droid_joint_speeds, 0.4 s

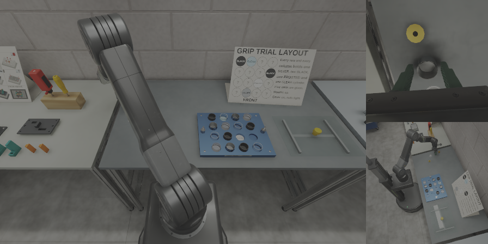R joints -35 56 69 0 55 35, 588 286 25, 0 0 -100, 0 -100 0, 52. Torso joints 451. Base. Head 0 49. Camera -89 2 670, 66 0 -75, 0 -100 0

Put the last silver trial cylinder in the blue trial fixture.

[0.00, 0.00, 0.00, 0.00, 0.00, 0.00, 0.69, 0.000, 0.000, 0.000, 0.000, 0.00, 0.00]
